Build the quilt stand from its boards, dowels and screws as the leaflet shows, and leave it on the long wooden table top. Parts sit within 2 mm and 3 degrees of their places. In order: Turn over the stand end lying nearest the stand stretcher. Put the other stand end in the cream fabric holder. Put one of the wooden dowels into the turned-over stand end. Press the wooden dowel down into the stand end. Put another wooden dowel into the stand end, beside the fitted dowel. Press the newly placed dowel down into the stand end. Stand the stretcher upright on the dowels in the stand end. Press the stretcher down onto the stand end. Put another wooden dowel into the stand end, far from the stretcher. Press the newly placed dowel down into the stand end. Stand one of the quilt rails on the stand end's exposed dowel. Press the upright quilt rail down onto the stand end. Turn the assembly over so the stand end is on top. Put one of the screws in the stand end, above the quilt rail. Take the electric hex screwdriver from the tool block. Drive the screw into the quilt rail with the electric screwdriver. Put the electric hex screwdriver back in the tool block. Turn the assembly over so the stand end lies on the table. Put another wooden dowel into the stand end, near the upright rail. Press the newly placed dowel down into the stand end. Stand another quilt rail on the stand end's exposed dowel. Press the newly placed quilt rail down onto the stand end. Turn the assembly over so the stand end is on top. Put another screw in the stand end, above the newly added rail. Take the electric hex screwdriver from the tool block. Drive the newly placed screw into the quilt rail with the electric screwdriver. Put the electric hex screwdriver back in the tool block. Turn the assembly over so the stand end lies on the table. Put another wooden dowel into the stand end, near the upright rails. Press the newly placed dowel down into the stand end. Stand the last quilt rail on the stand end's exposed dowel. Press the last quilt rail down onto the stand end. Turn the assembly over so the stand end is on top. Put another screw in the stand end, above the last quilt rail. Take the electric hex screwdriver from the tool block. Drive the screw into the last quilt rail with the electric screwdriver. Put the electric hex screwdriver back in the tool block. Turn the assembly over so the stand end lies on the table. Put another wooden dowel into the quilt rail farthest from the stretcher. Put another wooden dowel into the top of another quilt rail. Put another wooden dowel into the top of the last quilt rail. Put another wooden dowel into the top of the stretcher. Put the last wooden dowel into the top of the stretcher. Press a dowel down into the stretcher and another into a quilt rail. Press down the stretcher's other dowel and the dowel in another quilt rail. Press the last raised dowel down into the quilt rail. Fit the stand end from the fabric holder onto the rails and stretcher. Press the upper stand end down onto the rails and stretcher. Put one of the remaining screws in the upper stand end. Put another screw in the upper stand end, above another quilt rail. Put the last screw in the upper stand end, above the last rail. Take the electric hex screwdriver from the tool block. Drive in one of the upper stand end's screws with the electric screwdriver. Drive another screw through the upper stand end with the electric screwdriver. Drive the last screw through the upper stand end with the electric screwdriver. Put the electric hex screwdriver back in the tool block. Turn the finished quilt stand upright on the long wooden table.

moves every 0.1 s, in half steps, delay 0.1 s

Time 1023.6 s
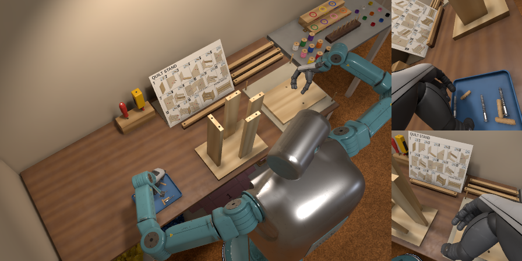C559 R610811490476582448450536579038t515520624i521574625m504573625e694784458 L457882408497600491466491406032t516486612i516422609m506456575e468814325

L500520522514502495500t501490497i501510500
L501510510t501489499i501512500
Lt501491500i501505500
Lt501494500i501505500
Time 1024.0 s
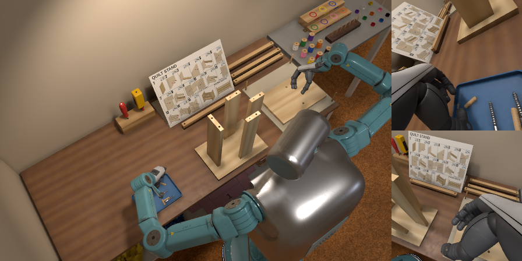C559 R610811490476582448450536579038t515520624i521574625m504573625e694784458 L457885412500600500465500406014t517474607i517435608m506456574e469817327

Lt500496500
Lt499504499i500504499m500500499
Lt501495496i502511494m500500497
Lt501499500i500501500m500500501
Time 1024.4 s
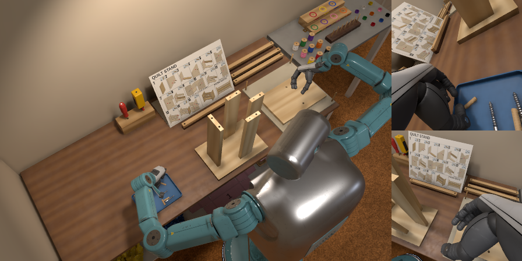C559 R610811490476582448450536579038t515520624i521574625m504573625e694784458 L457886412500600500465500406008t517471606i518441606m506456573e469817327

Li499497502m500500501
Lt500500501
hold
Lt500499500
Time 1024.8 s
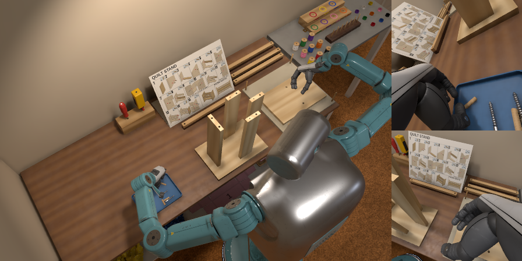C559 R610811490476582448450536579038t515520624i521574625m504573625e694784458 L457885412500600500465500406006t518468606i518438608m506457574e469817327

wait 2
L500514500
L500528500
L500536500
L500532500
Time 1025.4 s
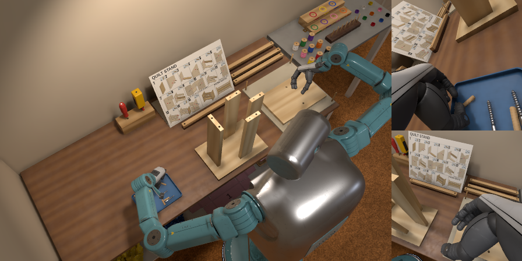C559 R610811490476582448450536579038t515520624i521574625m504573625e694784458 L457889412500600500465500406006t518468606i518438608m506457574e469819328

L500522500
L502514500
hold
L500502500
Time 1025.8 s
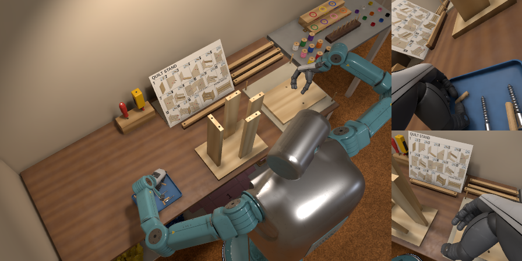C559 R610811490476582448450536579038t515520624i521574625m504573625e694784458 L457893412500600500465500406006t518468606i518438608m506457574e470821329

hold
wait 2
Lt500496500i501504500
Lt500495500i501505500
Li501505500
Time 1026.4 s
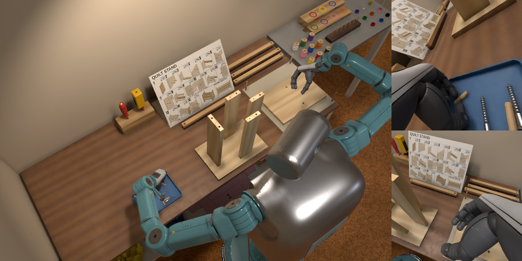C559 R610811490476582448450536579038t515520624i521574625m504573625e694784458 L457893412500600500465500406000t518464606i519442608m506457574e470821329

Li500505500
Li500505500
Lt500503500i500501500
Lt500501499i500501499m500500499
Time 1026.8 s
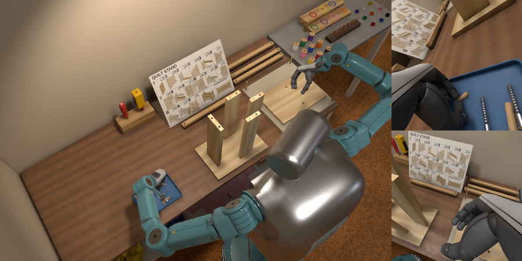C559 R610811490476582448450536579038t515520624i521574625m504573625e694784458 L457893413500600500465500406000t518464607i519445608m506457574e470821329

Lt500499498i500502498m500500497
L500502500
Lt500497499i500503499m500500497
Lm500500497
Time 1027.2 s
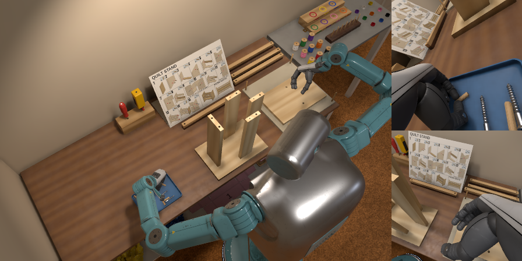C559 R610811490476582448450536579038t515520624i521574625m504573625e694784458 L457894412500600500465500406000t518464605i519446607m506457571e470821329

L500502500m500500497
Li500503499m500500497
Lt500497499m500500497
Lm500500497
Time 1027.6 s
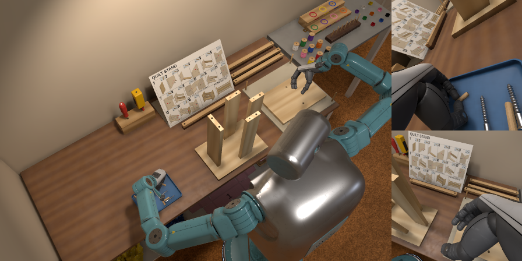C559 R610811490476582448450536579038t515520624i521574625m504573625e694784458 L457894412500600500465500406000t518464606i519446607m506456567e470821329

hold
hold
L500496500t501496499i501504498m500499499
L500490500t501492497i502507496
L500484500t501491496i502509495
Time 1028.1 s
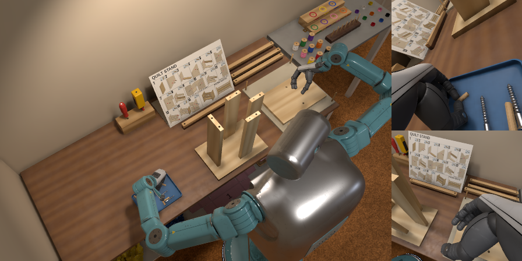C559 R610811490476582448450536579038t515520624i521574625m504573625e694784458 L457893412500600500465500406000t518464606i519446608m506456565e470821329

L500482500t501491495
L500480500t501490495i501510494
L500478500i500511493m500500499
L498474500t501489495
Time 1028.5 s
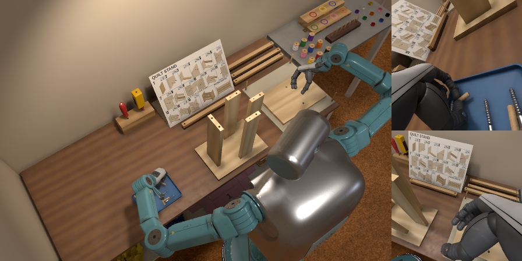C559 R610811490476582448450536579038t515520624i521574625m504573625e694784458 L457889412500600500465500406000t518463606i519446608m506455565e469819327

L500476500
L500484500
hold
hold
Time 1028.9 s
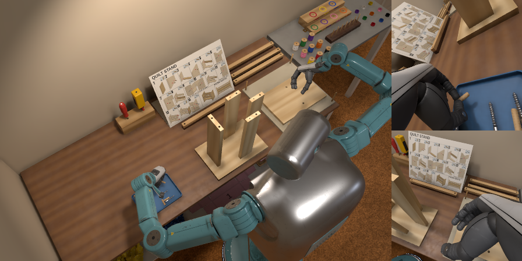C559 R610811490476582448450536579038t515520624i521574625m504573625e694784458 L457885412500600500465500406000t518463606i519446608m507455564e469817327

hold
Le496492502
Le490478503
Le488468503
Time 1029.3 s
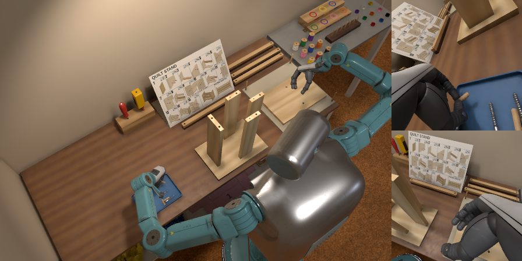C559 R610811490476582448450536579038t515520624i521574625m504573625e694784458 L457885412500600500465500406000t518463606i519446608m507455564e468815327

Le485462509
Le487464509
Le489468509
L502500500502500498500e489470511
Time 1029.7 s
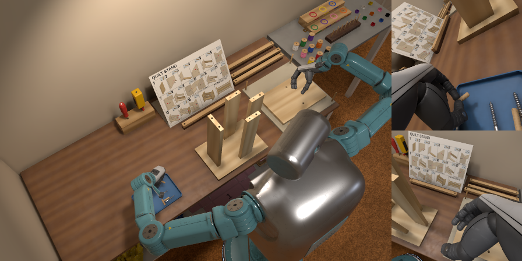C559 R610811490476582448450536579038t515520624i521574625m504573625e694784458 L457885412500600500465500407000t518463606i519446608m507455564e465808329

L500500500e491472509
Le491470513
Le490466517
Le492470517
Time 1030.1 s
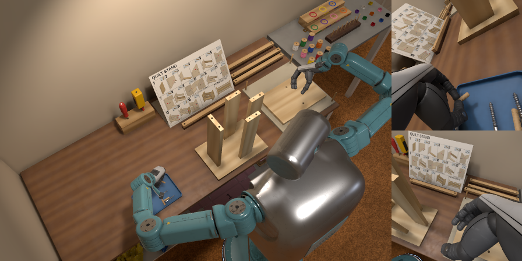C559 R610811490476582448450536579038t515520624i521574625m504573625e694784458 L457885413500600501465501406000t518463606i519446608m507455564e463801332

Le495472516
Le494472518
Le494472520
Le496470518
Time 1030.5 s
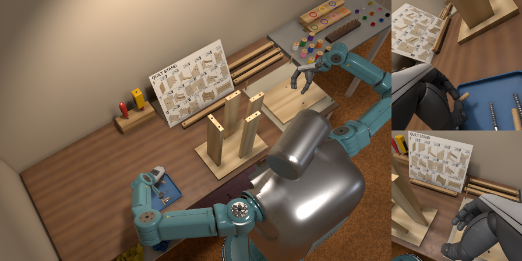C559 R610811490476582448450536579038t515520624i521574625m504573625e694784458 L457885413500600501465501406000t518463606i519446608m507455564e462795335

Le496474522
Le496476524
hold
hold
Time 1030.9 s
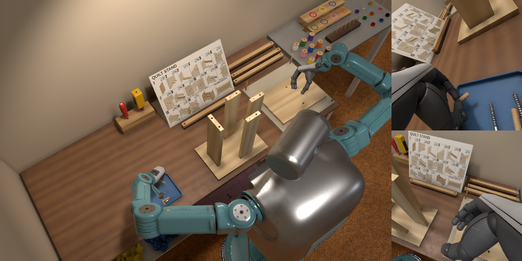C559 R610811490476582448450536579038t515520624i521574625m504573625e693784458 L457885413500600501465501407000t518463606i519446608m507455564e461791339

hold
hold
hold
R505490484498498504500 L503486514502502498500
R513476467495496508500 L505472533506504497500
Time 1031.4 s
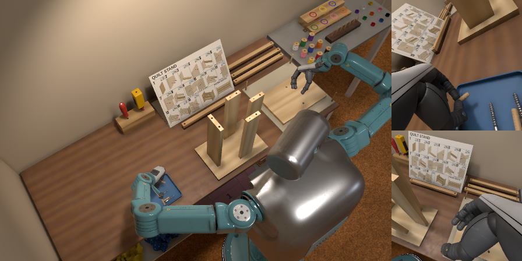C559 R610811490476582447449536579038t515520624i521574625m504573625e694783457 L457885413501600501464501407000t518463606i519446608m507455564e461791339

R523462448495494510500 L510454553512508495500e501504510
R528452434493494513500 L513444563517510493500
R531444424491492515500 L516432572519510492500
R529446424489492517500 L520424574521512492500
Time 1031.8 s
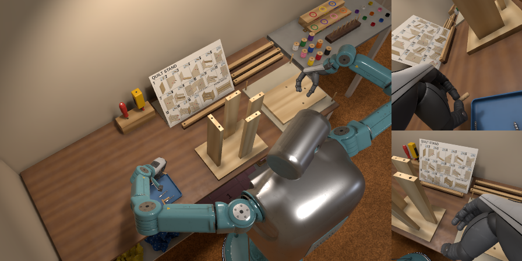C559 R615802478471577443443534575038t515520624i521574625m504573625e701773444 L459875425505599510459511409000t518463606i519446608m507455564e461791342

R508458453490490517500 L522418574523514490500
R485476489490490517500 L522416570523514490500
R455500534491492515500 L524414566523514490500
R434516567491492513500 L527412565525514490500
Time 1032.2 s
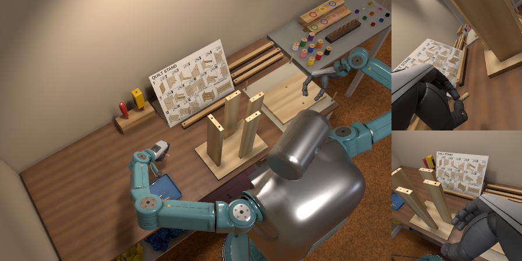C559 R615795470466569436435532569038t515520624i521574625m504573625e702774444 L464857440513596525452528417000t518463606i519446608m507455564e461790347

R423522580491492513500 L527410559525516488500
R423522578491494513500 L528408553525516488500
R432520566493496511500 L528404545527516488500
R445516554495496510500 L529402539527516488500
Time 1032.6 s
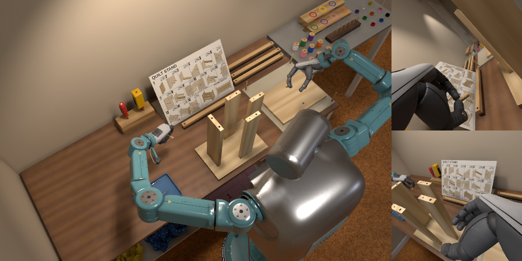C559 R599799486464561430428530563038t515520624i521574625m504573625e687790465 L471838452524589539446546429000t518463606i519446608m507455564e462789352

R461510539497498508500 L529400535529516488500
R476508526499498506500 L529398531529516488500
R489504513 L528398524529516488500
L529396519531518489500
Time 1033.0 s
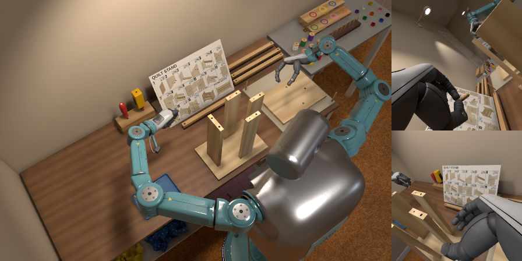C559 R592801493463558428425527561038t515520624i521574625m504573625e680795471 L477816460536577553444563447000t518463606i519446608m507455564e463788357

L529400515533518491500t500490495i502512492m500499499
L535410515533518493500
L556440525530522505500e511492535
L577472533529524519500
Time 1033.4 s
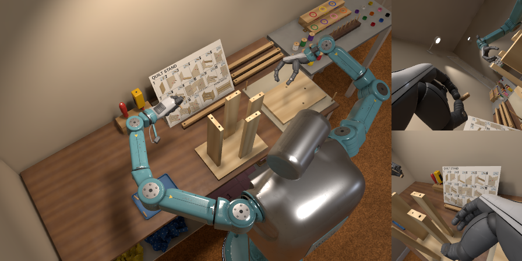C559 R592801493462558428425527561038t515520624i521574625m504573625e680795471 L484795464548561563442576471000t518463606i521447608m507455563e464787362

L597494540530526529500
R500500500 L605504539533526533500
L611506536535528535500
L612504532535528533500
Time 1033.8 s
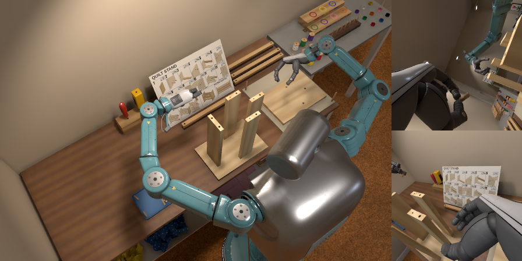C559 R592801493462558428425527561038t515520624i521574625m504573625e680795471 L505794472548556567424565500000t518463606i521447608m506454563e469787374

L612502528537528531500
L612502524538528529500
L613500518540528527500
L611498512540530526500
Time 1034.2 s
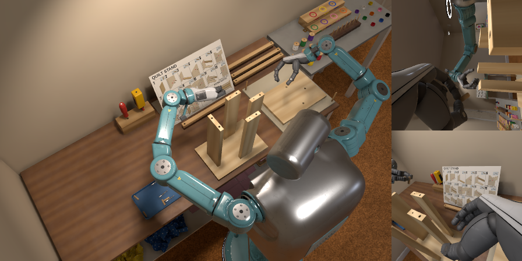C559 R591801493462558428425527561038t515520624i521574625m504573625e680795471 L532794478551547572415539535000t518463606i521447608m507454563e475787385

L612496508540530524500
L610496503540528522500e538492545
L609496497543528518500e537494539
L603498495541528516500t502490495e539494537
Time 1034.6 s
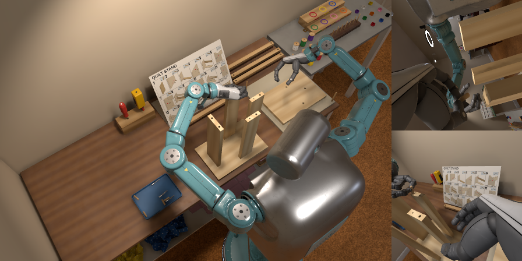C559 R592801493462558428425527561038t515520624i521574625m504573625e680795471 L553793479559535573420514558000t518463606i521447608m506454563e484786395

L579510495531522513500e532498529
L551522496519514508500
L522526498510506503500
L508522499504502500500
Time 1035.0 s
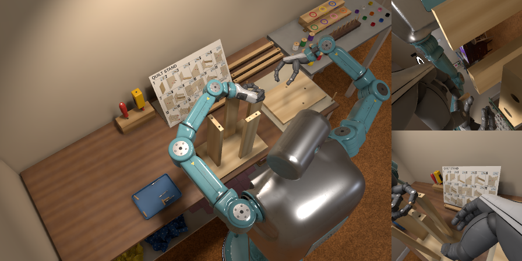C559 R592801493462558428425527561038t515520624i521574625m504573625e680795471 L568796478566525570428495570000t518463606i521447608m506454563e488787399

L502514498
hold
hold
hold
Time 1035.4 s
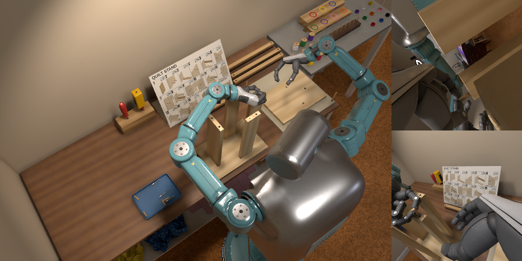C559 R592801493462558428425527561038t515520624i521574625m504573625e680795471 L568797478567525570428495570000t518463606i521447608m506454563e488788399

L502500502493500491500
L506498504487498483500
L506500504491498485500
hold
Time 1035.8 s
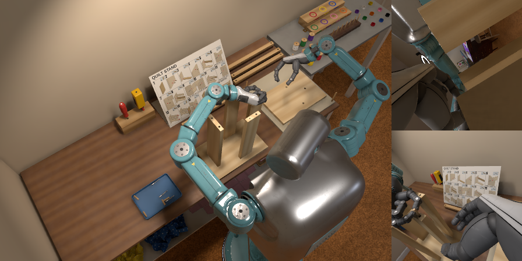C559 R592801493462558428425527561038t515520624i521574625m504573625e680795471 L569797478568523570428505569000t518463606i521447608m506454563e489791399

L500504500
L500508500
L500508498
L498504498
